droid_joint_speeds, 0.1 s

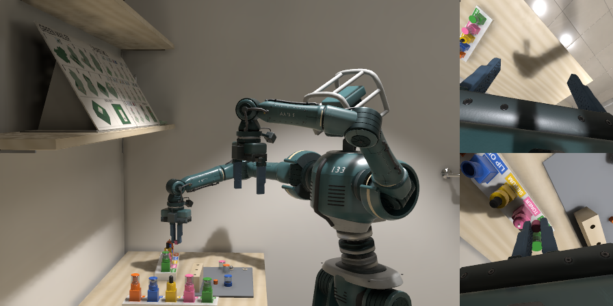R joints 95 79 -107 81 -87 79 140, 420 -541 994, -1 0 -100, -66 75 1, 14. L joints 132 23 -112 76 127 -96 47, 489 129 1289, 0 0 -100, 0 100 0, 110. Torso joints 488. Base. Camera 1217 1366 1485, -48 -88 -7, -88 48 0

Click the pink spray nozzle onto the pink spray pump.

[-0.14, -0.35, 0.03, -0.63, 0.14, -0.04, -0.05, 1.00, 0.00, 0.00, 0.00, 0.00, 0.00, 0.00, 0.01, 0.00, 0.000, 0.000, 0.000, 0.00]
